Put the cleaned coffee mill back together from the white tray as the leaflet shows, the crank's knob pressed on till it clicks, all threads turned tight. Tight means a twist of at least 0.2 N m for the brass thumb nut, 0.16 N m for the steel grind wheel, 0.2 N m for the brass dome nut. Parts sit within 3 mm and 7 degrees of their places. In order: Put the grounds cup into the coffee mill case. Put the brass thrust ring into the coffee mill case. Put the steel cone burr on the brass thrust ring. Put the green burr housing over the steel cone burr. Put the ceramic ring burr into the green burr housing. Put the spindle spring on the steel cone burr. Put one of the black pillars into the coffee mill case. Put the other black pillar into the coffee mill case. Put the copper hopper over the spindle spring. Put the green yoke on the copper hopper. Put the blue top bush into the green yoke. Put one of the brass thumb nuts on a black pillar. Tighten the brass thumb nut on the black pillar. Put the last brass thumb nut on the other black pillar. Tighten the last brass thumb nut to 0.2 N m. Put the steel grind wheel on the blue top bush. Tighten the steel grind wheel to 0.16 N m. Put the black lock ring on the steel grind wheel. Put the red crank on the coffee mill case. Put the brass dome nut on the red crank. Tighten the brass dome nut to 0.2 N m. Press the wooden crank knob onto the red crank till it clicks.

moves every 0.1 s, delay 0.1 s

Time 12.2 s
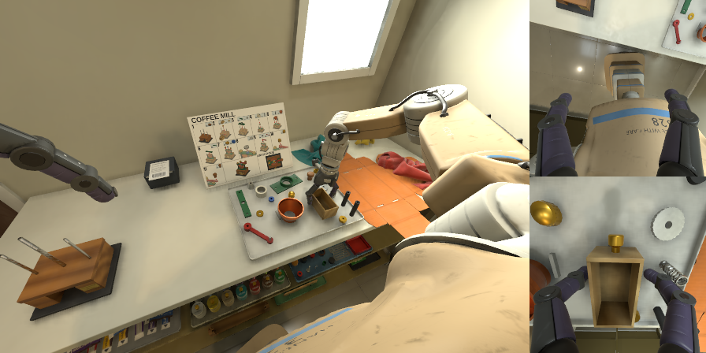C542 R554640372500600500594500534073t500455646i500545646e583540337 L447531269500600500581500559126t500575646i500426647e437470207 E464542

hold
Rt500512500i500488500
hold
Rt500511500i500489500
Rt500506499i500491499
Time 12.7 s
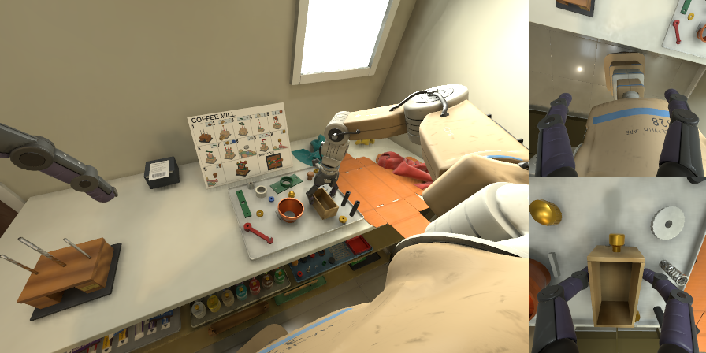C542 R554640372500600500594500534057t500463646i500537647e583540337 L447531269500600500581500559126t500575646i500426647e437470206 E464542

Rt500513497i500480495
Rt500521494i500468490
R500496499t500522494i500467490
R500492499t500523493i500466489
R499483498
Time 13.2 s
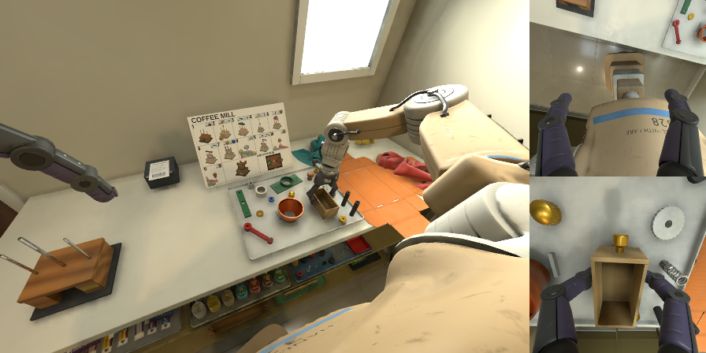C542 R554640372500600500594499534052t500466646i500534646e583540337 L447531269500600500581500559126t500575646i500426647e437470206 E464542

R499474498
R495469494500506500500t500523494
R487471488500516500500
R479475482500525500500
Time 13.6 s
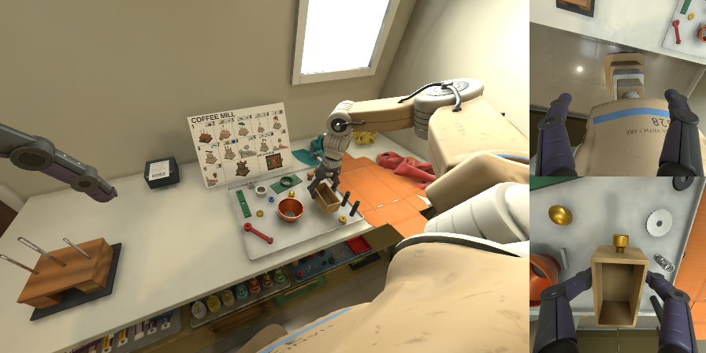C542 R553631372500600500595500531051t500466645i500534646e586536336 L447531269500600500581500559126t500575646i500426647e437470206 E464542

R473479478500531500500
R471481475499535500500
R470481475499536500500e485489505
R470481475499536500500e483485505
